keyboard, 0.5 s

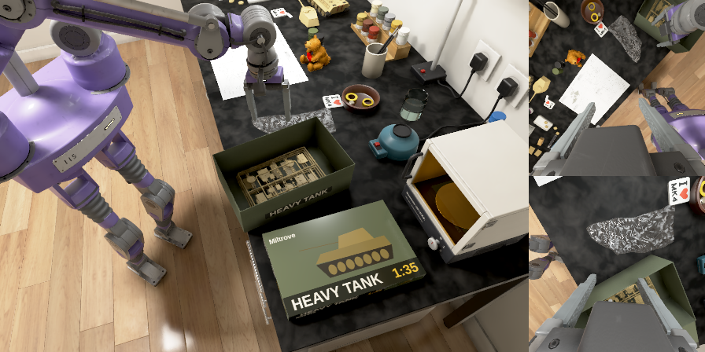R -17 617 651, 8 100 0, 98 -7 -19, 76. L -81 340 900, 0 100 0, -48 0 -87, 80. Camera 1501, -4 80 60, 100 5 0

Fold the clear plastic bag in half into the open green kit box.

R> d62 f46 w71 k1 q17 l1 x10
